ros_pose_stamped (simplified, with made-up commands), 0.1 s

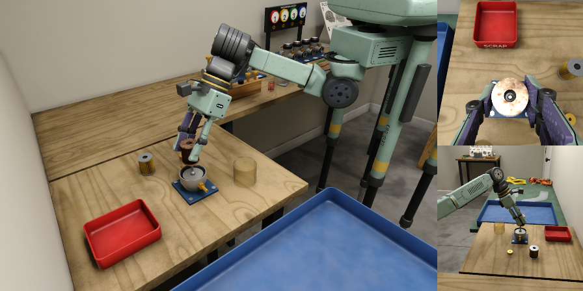R 762 241 121, 48 22 -85, 41 -91 0, 39. Base. Camera 789 769 463, -15 -83 -54, -98 21 -5
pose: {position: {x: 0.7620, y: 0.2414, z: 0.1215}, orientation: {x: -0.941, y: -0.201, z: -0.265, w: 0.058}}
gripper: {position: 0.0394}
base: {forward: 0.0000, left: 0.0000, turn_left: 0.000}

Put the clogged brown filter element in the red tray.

pose: {position: {x: 0.7620, y: 0.2414, z: 0.1555}, orientation: {x: -0.941, y: -0.201, z: -0.265, w: 0.058}}
gripper: {position: 0.0291}
